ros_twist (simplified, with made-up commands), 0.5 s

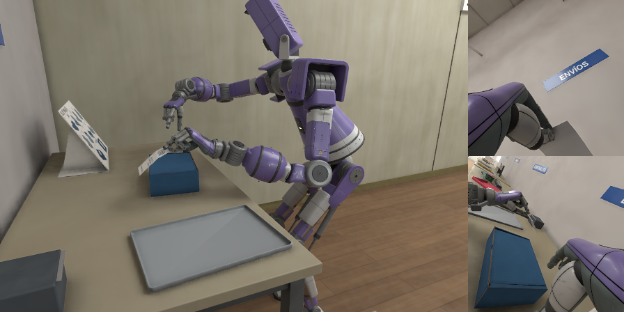R 569 -114 976, 16 25 -96, 52 80 29, 58, tips 15 -3 125, 15 97 125, 6 44 74, -10 40 66. L 616 245 979, 94 6 -32, -32 -11 -94, 0, tips 16 -41 124, 17 -52 126, 6 -45 64, -10 -42 57. Base. Camera 662 1205 1230, -25 -93 -29, -96 26 -1

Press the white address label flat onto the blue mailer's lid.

right_twist: {linear: {x: 0.073, y: 0.106, z: -0.021}, angular: {x: 0.00, y: -0.01, z: -0.06}}
right_gripper: {position: 0.058}
right_thumb: {thumb_x: 0.000, thumb_y: 0.000, thumb_z: 0.000}
right_index: {index_x: 0.000, index_y: 0.000, index_z: 0.000}
right_middle: {middle_x: 0.000, middle_y: 0.000, middle_z: 0.000}
right_ring: {ring_x: 0.000, ring_y: 0.000, ring_z: 0.000}
left_twist: {linear: {x: -0.060, y: -0.222, z: -0.014}, angular: {x: -0.08, y: 0.01, z: -0.06}}
left_gripper: {position: 0.000}
left_thumb: {thumb_x: 0.000, thumb_y: 0.000, thumb_z: 0.000}
left_index: {index_x: 0.000, index_y: 0.000, index_z: 0.000}
left_middle: {middle_x: 0.000, middle_y: 0.000, middle_z: 0.000}
left_ring: {ring_x: 0.000, ring_y: 0.000, ring_z: 0.000}
cmd_vel: {linear: {x: 0.000, y: 0.000}, angular: {z: 0.000}}
